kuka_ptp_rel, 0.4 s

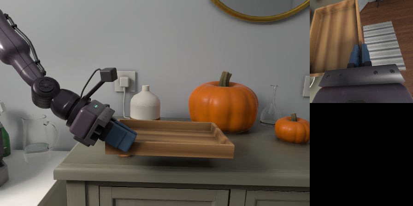R joints 41 39 13 97 109 23 45, 531 -225 87, 86 1 -51, 1 -100 0, 8. Camera 588 -704 264, -1 98 -20, 100 1 2

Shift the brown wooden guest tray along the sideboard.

PTP_REL {A1 -7.47, A2 11.27, A3 1.25, A4 -20.29, A5 -17.44, A6 -8.92, A7 21.03}
GRIP(0.0)
